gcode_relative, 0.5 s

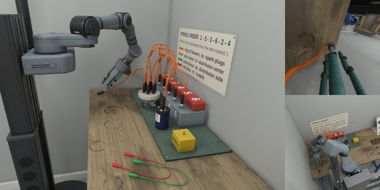R 344 302 76, -64 11 -76, -52 -79 32, 43. Base. Camera 174 -991 515, 29 88 -37, 95 -31 3

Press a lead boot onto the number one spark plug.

G91 G1 X-0.9 Y0.0 Z-3.4
